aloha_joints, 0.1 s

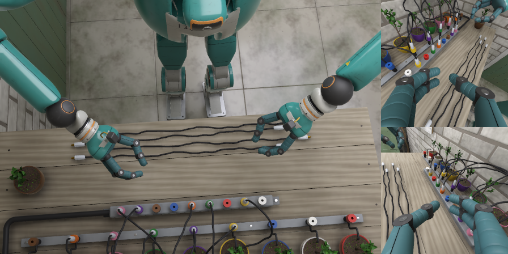R joints 73 85 -84 112 144 -9 14, 514 -197 174, 53 69 -49, 85 -48 23, 17, tips 0 -17 145, 12 16 147, -12 16 147. L joints 103 77 -112 116 -47 11 -127, 475 125 175, 34 -69 -64, -86 -51 10, 16, tips 0 17 146, 12 -16 146, -12 -16 147. Torso joints 482. Base. Camera 707 -79 1221, -27 2 -96, 8 100 0
[1.796, 1.343, -1.957, 2.028, -0.818, 0.194, -2.213, 0.13, 0.000, 0.017, 0.146, 0.012, -0.016, 0.146, -0.012, -0.016, 0.147, 1.280, 1.485, -1.473, 1.959, 2.506, -0.160, 0.248, 0.13, 0.000, -0.017, 0.145, 0.012, 0.016, 0.147, -0.012, 0.016, 0.147, 0.482, 0.000, 0.000, 0.000]

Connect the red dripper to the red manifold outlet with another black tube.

[1.808, 1.399, -1.922, 1.991, -0.809, 0.432, -2.285, 0.13, 0.000, 0.017, 0.146, 0.012, -0.017, 0.147, -0.012, -0.017, 0.147, 1.418, 1.520, -1.541, 1.890, 2.399, -0.494, 0.364, 0.13, 0.000, -0.018, 0.145, 0.012, 0.016, 0.147, -0.012, 0.016, 0.147, 0.482, 0.000, 0.000, 0.000]
